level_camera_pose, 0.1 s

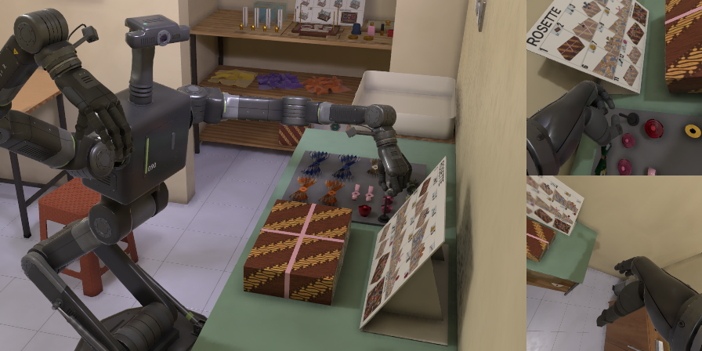R -290 495 1117, 0 100 0, 87 0 -49, 96, tips 15 -12 123, 21 106 124, 4 106 125, -13 107 122, -28 104 102. L 364 884 1645, 0 100 0, -36 0 93, 4, tips 17 -33 106, 18 -61 107, 6 -43 74, -10 -40 66, -22 -39 60. Base. Camera 977, 1 45 89, 100 -1 0
R428624529500600500587500451096t500500500i500500500m500500500r500500500l500500500 L591721661500600500464500593004t500500500i500500500m500500500r500500500l500500500 B500500500

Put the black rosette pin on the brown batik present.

L591727661500600500465500594005i500499500m500499500
